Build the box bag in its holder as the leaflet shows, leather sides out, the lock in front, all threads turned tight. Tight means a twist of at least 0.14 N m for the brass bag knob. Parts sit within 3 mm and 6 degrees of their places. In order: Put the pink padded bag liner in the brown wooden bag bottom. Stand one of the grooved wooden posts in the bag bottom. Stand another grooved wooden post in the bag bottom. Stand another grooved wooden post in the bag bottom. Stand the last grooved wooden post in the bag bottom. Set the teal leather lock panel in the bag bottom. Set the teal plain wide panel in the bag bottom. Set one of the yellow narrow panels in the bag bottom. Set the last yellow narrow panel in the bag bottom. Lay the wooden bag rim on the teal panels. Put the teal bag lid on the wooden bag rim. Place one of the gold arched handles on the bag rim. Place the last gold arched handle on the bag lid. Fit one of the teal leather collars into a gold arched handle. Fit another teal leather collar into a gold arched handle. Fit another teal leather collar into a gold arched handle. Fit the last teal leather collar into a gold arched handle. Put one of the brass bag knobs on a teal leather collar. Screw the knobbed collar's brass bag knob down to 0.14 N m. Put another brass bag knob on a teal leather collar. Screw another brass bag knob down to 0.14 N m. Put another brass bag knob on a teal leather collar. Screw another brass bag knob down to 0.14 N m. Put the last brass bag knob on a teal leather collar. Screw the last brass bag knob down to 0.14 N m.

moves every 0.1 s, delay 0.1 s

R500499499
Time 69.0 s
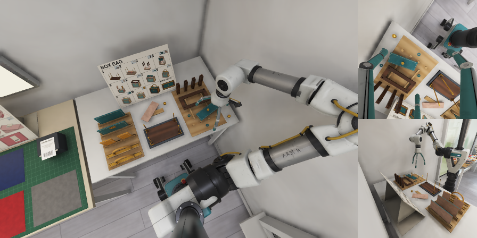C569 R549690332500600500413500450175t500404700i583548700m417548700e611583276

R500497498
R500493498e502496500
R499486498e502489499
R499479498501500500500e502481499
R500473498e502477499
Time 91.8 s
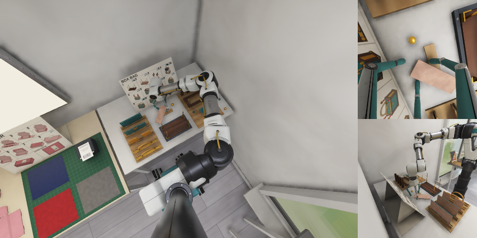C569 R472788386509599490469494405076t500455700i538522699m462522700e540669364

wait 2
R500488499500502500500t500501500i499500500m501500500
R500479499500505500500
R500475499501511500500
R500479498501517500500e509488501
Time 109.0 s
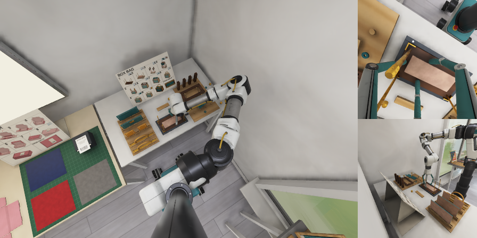C569 R500785361500600499413500451072t500458699i537521700m463521699e579667356

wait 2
R500485499500503500500t500505500i495497500m505497500
R500471499500506500500t500511500i490494500m509494500
R500456501501513500500t500512500i490494500m510494500
R500451503500519500500t500501500i499499500m501499500e515480495
R500448506500523500500t500508499i490494498m510494498e514478495
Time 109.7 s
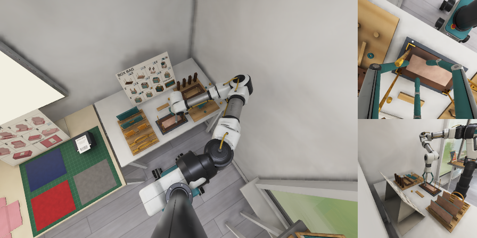C569 R500777362500600500410500456051t500469699i528516700m471516699e582664355

R500447509500524500500t500503500i498499500m502499500e513478495
R500447510500525499500t500504500i497498500m503498500e510479496
R500448512500525499500t500507498i491495498m508495498
R501453517499525499500t500516496i480488494m520489494
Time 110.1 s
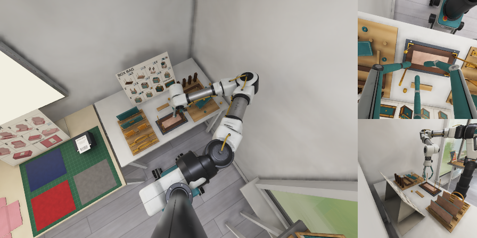C569 R500760365499600500402499482042t500473699i524514699m476514699e586657354

R501461525500524500500t500501500i499499500m501500500
R502476536500525500500t500491502i510506503m491506503
R502490544500525500500t500490503
R502500549500525499500
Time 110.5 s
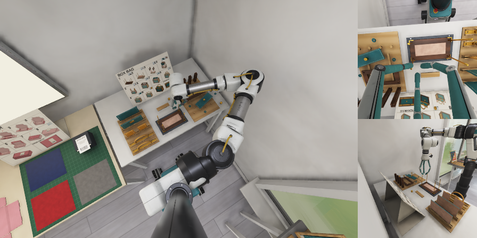C569 R500747373499600500401499511030t500477698i518510698m482511698e587652353

R502504551500525499500e487499507
R502504551500524500500
R503504551501525500500
R503504551501524500500
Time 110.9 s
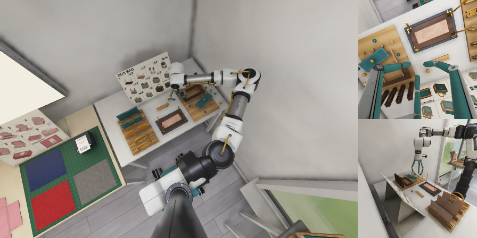C569 R501748389500600499408500539039t500474700i523513699m478513699e583652355

R503505551501525500500
R502504552501525500500
R502504551501525500500e476503509
R502504550501524500500e472503510
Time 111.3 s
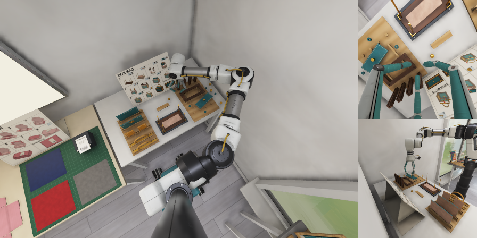C569 R502750407500600499423500563039t500474700i523513699m478513699e577654358

R502504548501523500500
R502503542501520500500
R502503533501516500500
R501500520501510500500
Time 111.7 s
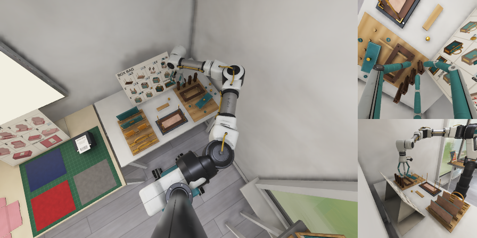C569 R503752423500600499442501582039t500474700i523513699m478513699e567654361

hold
R500498501
hold
hold
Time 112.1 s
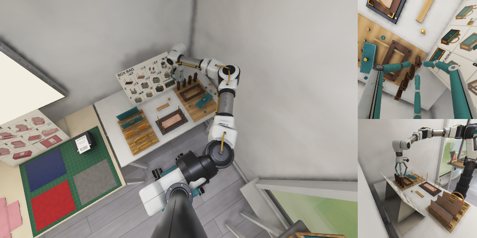C569 R504752429500600500450500587039t500474700i523513699m478513699e563655362

hold
hold
R500499498
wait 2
R499507498
R499515498
R498523498
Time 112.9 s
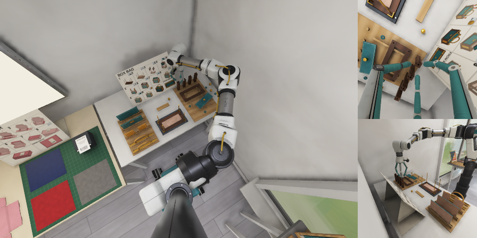C569 R504753429500600500450500586039t500474700i523513699m478513699e564656362

R499524498501501500500
R500521498
R500515498
R500509498500500500500
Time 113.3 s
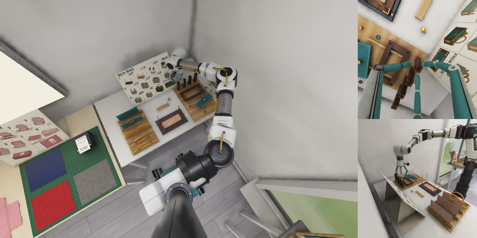C569 R503761429500600500450500587039t500474700i523513699m478513699e562660362

hold
hold
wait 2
Rt500509501i491495501m509495501
hold
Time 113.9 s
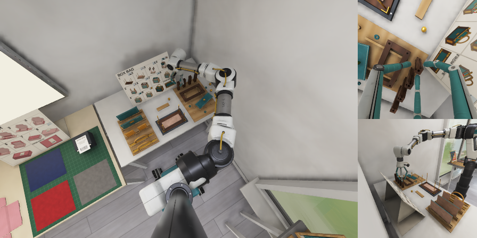C569 R503763429500600500450500587039t500474700i523513699m478513699e561661362

Rt500510500i493496500m507496500
Rt500508499i497498499
Ri496498498m504497499
Ri494498498m506497499
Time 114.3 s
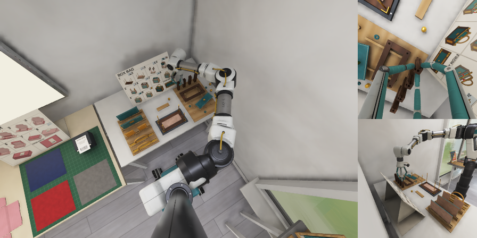C569 R503763429500600500450500587019t500487700i515508700m485509700e561661362

Rt500503499i493497497m507496498
Rt500504499i491497497m509496497
Rt500505498i491497497m510497496
Rt500506498i490497498m511497496
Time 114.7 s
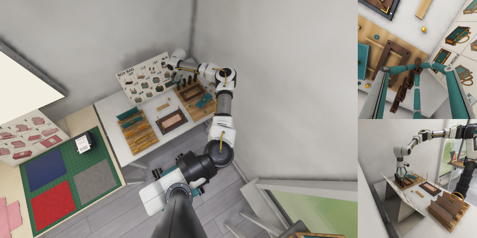C569 R503763429500600500450500587017t500488700i514508699m485507700e562661362

hold
hold
R500488498e499494501
R500476498
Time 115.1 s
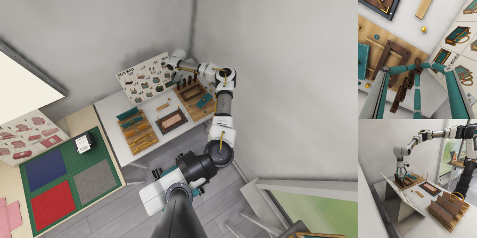C569 R503763429500600500450500587016t500489699i514508700m486508700e562661362

R499459499
R500448497
R500440494
R500438487
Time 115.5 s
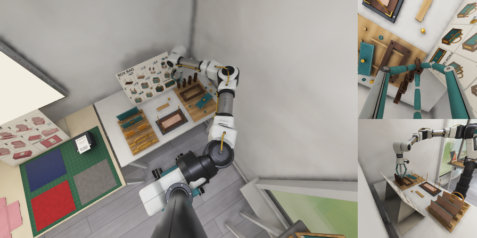C569 R503753429500600500450500587016t500489699i514508700m486508700e564656362

R501445473e522476493
R501454459e527478491
R501468446
R501477439
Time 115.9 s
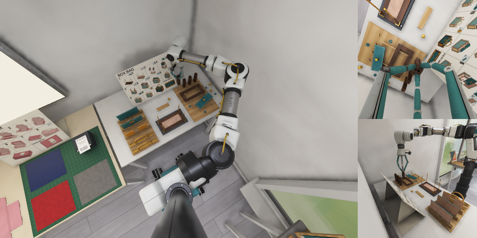C569 R504735422500600501450499587016t500489699i514508700m486508700e571648359

R501483435
R501485435
R501486435
R501486436e525495486
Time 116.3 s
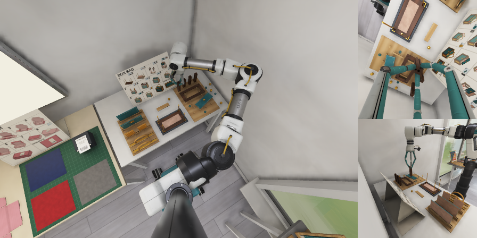C569 R504728402500600501450499587016t500489699i514508700m486508700e583646355

R501488441
R501491447
R500495457
R500498467
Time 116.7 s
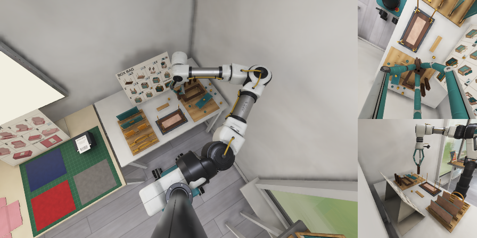C569 R504725383500600501450499587016t500489699i514508700m486508700e590644351

R500499480
hold
hold
hold
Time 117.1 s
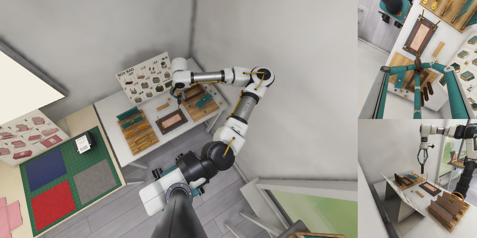C569 R504724374500600501450499587016t500489699i514508700m486508700e592645349

hold
R499499498500500501500
R499501498501500503500
R499503498501500504500
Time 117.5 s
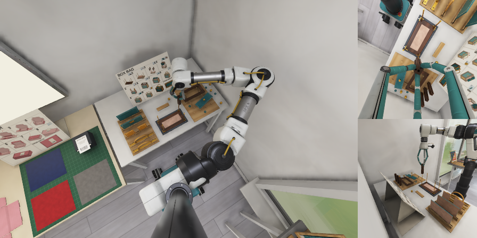C569 R504724374499600500450500587016t500489699i514508700m486508700e592645349

R499504498
R499505498
R499506498
R499507498
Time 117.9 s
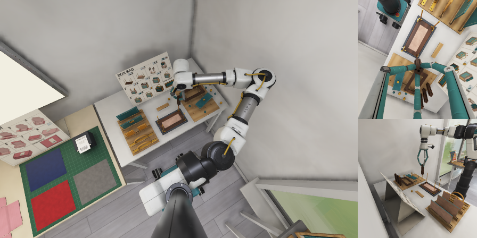C569 R504726374496600501450497587016t500489699i514508700m486508700e594646348

R499506498
R500506498
R499506498
hold
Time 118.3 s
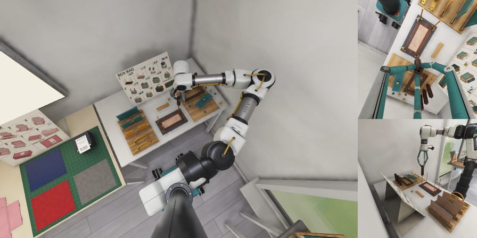C569 R504729374496600501450497587016t500489699i514508700m486508700e594647348

hold
R500500499
hold
hold
hold
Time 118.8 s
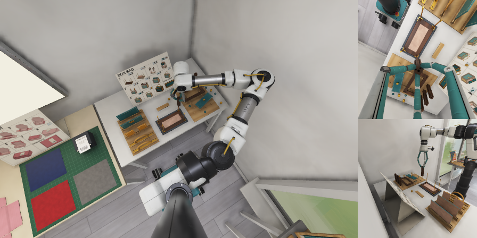C569 R504730374496600501450497587016t500489699i514508700m486508700e594647348

R499509498
R499520498
R499530498
R500534499
R500536499e499510502
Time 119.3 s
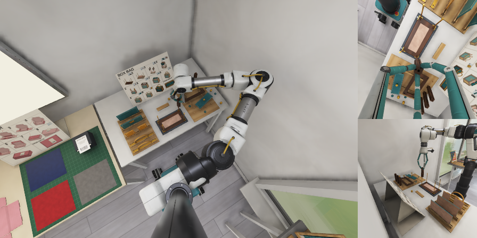C569 R504735374496600501450498587016t500489699i514508700m486508700e593649349

R500537498
R499537498
R499536498
R500532499
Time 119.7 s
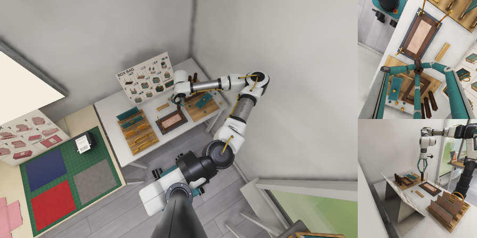C569 R504748374496600501450498587016t500489699i514508700m486508700e592653350

R500527499
R500517498500500501500
hold
hold
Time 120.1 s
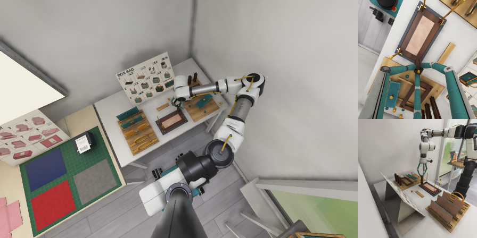C569 R504758374496600500450498587016t500489699i514508700m486508700e590657351

hold
R499500499500501499500
R499501499499501499500
R499503499
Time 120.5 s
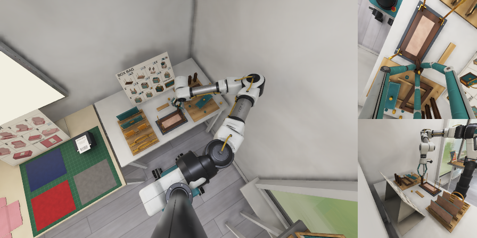C569 R504759374496600500451498587016t500489699i514508700m486508700e591657351

R500505499
R500504499502500499500
R500503498503500499500
R499502498
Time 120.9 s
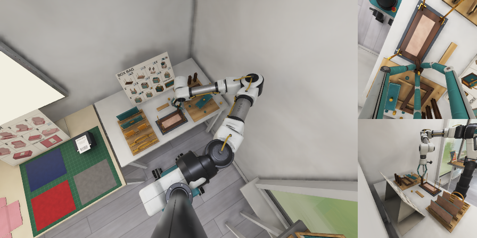C569 R504760374497600500451498587016t500489699i514508700m486508700e590658351

R500503498
R500502499
hold
hold
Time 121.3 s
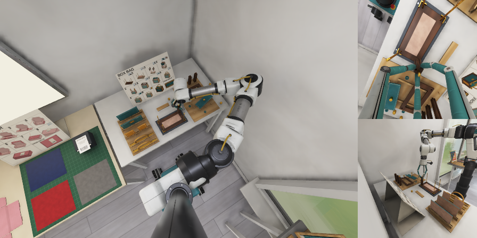C569 R504762374497600502451497587016t500489699i514508700m486508700e589658351

hold
Rt500500501i499500499m501499500
Rt500500501i499500500m500499500
Rt500500499i500501500m500501500
Rt500499499i501500500m500501500
Rt500498500i501501500m499501500
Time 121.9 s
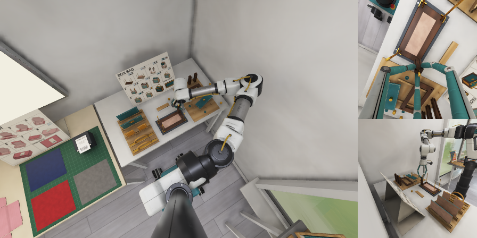C569 R504762374497600502451497587019t500489699i516509700m484509700e589658351

Rt500497500i502501500m498501500
Rt500493500i504502500m495503500
Rt500488500i507504499m492504499
Ri504503499m495503499
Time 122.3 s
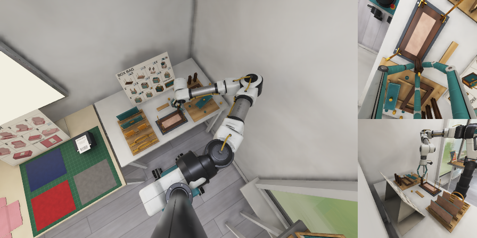C569 R504762374497600502451497587029t500482699i519511700m481511700e589658351

Rm499501500
hold
Rm501499500
hold
Ri500499500
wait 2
R500486498t500499500i500501500m499501500
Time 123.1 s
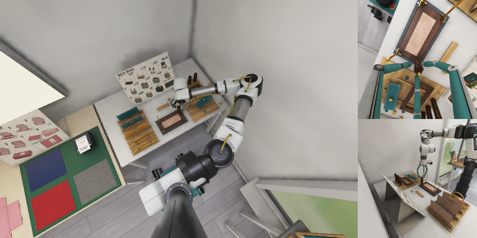C569 R504762374497600502451497587038t500475700i522512699m478513699e589658351

R500472500e506488497
R501461506
R502460516
R506472533
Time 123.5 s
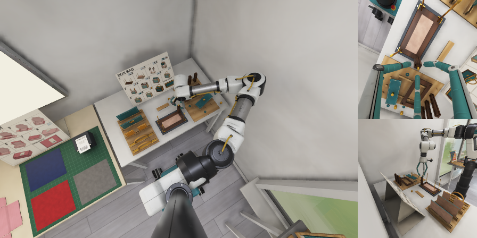C569 R504753376497600502451497587040t500474700i522513700m477513699e591655351

R508486550499500499500
R511498561
R511503566499499498500e481498511
R512504566e478499512
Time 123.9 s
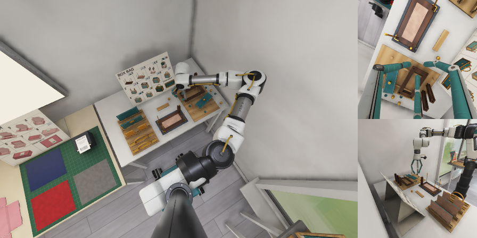C569 R507749392498600501451498587040t500474700i522513700m477513699e589653352

R512504566e473500514
R511503566
R511503565
R511503560501500499500
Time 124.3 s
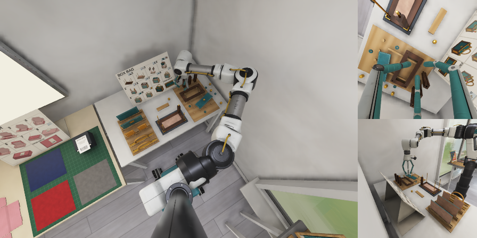C569 R511751415499600500450500587040t500474700i522513700m477513699e581653356

R510503553
R508502543
R506501533501500499500
R503500519
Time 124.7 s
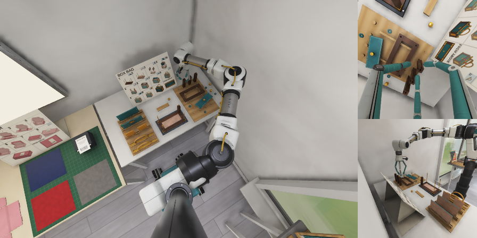C569 R515752432499600500450500587040t500474700i522513700m477513699e570655360

R501499508
hold
hold
hold
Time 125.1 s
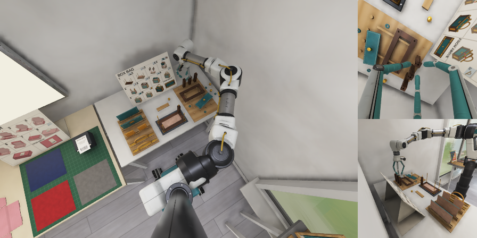C569 R515753436500600500450500587040t500474700i522513700m477513699e566656361

R500506498
R499515498e493508502
R499522498e492510501
R499524498e490510502
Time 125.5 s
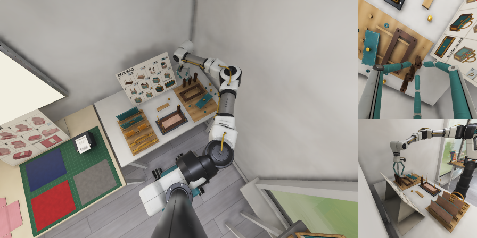C569 R515755436500600500450500587040t500474700i522513700m477513699e565657361

R500520498e492510501
R500516498
hold
hold
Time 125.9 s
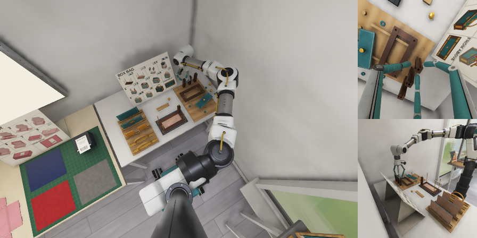C569 R515763436500600500450500587040t500474700i522513700m477513699e563660362

R500500498
hold
hold
hold
Rt500510500i491494500m509494500
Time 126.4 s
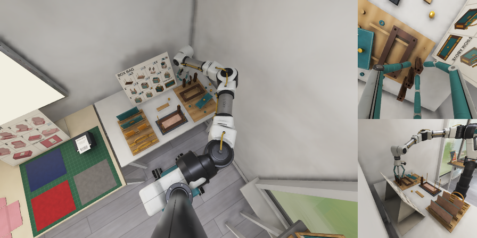C569 R516764436500600500450500587040t500474700i522513700m477513699e563660362

Rt500509501
Rt500509500m507496500
Rt500507500
Ri496499499m505499499
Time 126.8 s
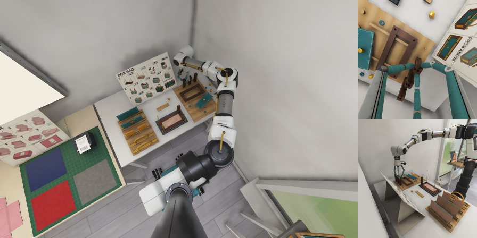C569 R516764436500600500450500587021t500483700i515508700m484508700e563660362

Ri494499499m506498499
Rt500504499i493498499m508497499
Rt500505498i492498498m509497498
Rt500506497i491497497m510496497
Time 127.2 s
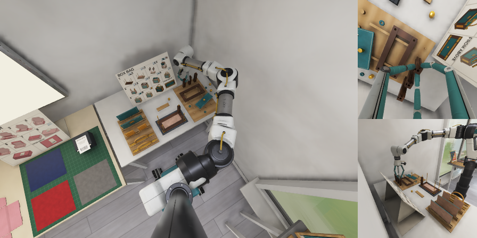C569 R516764436500600500450500587018t500488700i515508700m485508700e563660362

Rt500506497i489497496
hold
hold
R499487498
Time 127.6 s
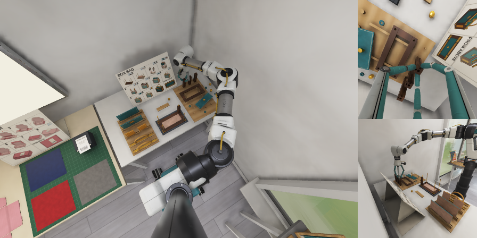C569 R516764436500600500450500587016t500490699i514509700m486509700e563660362

R499476497500498500500
R497470494500493500500
R494473488500486500500
R487477476500481500500
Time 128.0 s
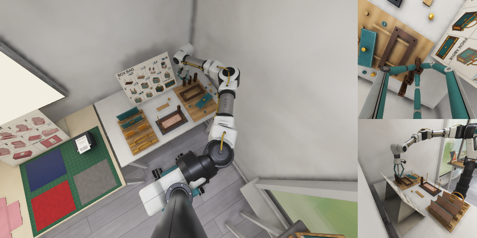C569 R515758435500600500448500586016t500490698i514509700m485508700e565658361

R479480464500478500500
R474479455500476500500
R473479452500476500500e514489496
R472479452499476500500e511488496
